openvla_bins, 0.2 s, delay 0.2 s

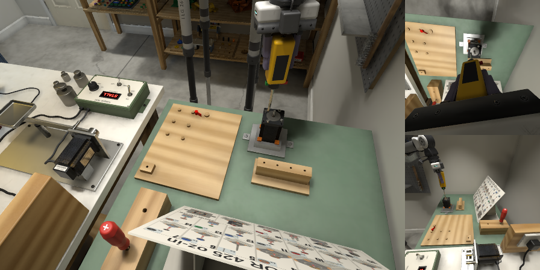R 168 -160 536, 7 75 66, 100 -6 -4, 42. Base. Camera 612, -7 -62 -78

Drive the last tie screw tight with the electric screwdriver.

128 129 131 128 128 128 74 128 128 128
